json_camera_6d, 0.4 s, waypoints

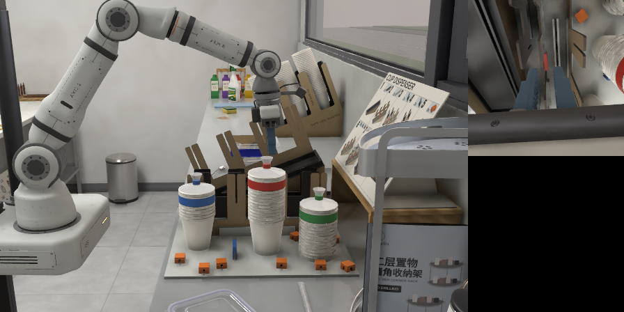R 100 -19 1365, 10 96 27, 1 27 -96, 18. Camera 573, -1 -96 -26
{"arm": {"position": [0.100, -0.019, 1.365], "rotation": [0.995, -0.095, -0.020, 0.006, 0.267, -0.964], "gripper": 0.018}}

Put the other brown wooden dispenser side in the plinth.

{"arm": {"position": [0.114, 0.017, 1.316], "rotation": [1.000, -0.014, 0.004, 0.008, 0.264, -0.965], "gripper": 0.018}}
